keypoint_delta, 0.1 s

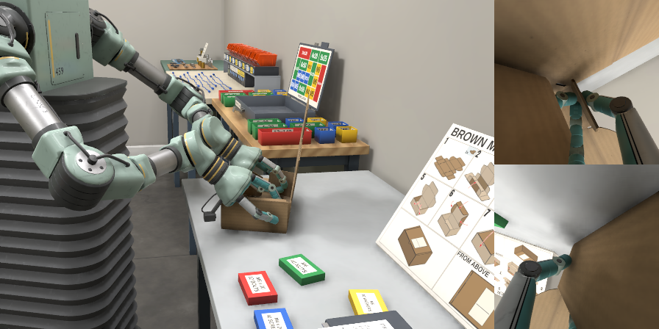R 67 437 1051, 80 60 -4, 11 -8 99, 16, tips 0 -17 147, 13 8 147, -14 8 147. L 98 442 1268, 82 57 -7, 10 -2 99, 5, tips 0 14 147, 7 -4 147, -7 -6 148. Base. Camera 478, 1 29 96, 100 -2 0

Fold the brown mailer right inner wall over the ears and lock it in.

R499508500503494504502495496t500501499i500499500m500499500 L500505500502497496503497506t500489495i488507492m513509491
